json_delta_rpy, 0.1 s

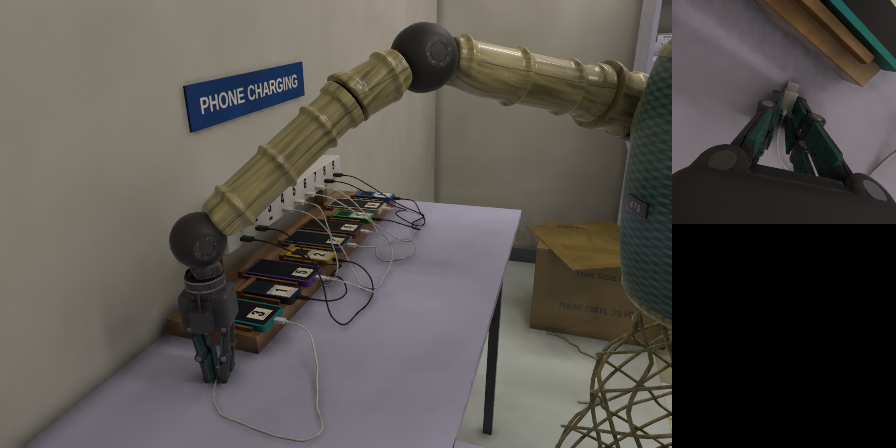R 930 99 818, 0 0 -100, -99 11 0, 15. Base. Camera 714 853 1356, 1 -93 -36, -100 1 -5

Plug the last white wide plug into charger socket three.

{"arm": {"position": {"x": 0.2, "y": -0.1, "z": 10.7}, "grip": 0.00}}
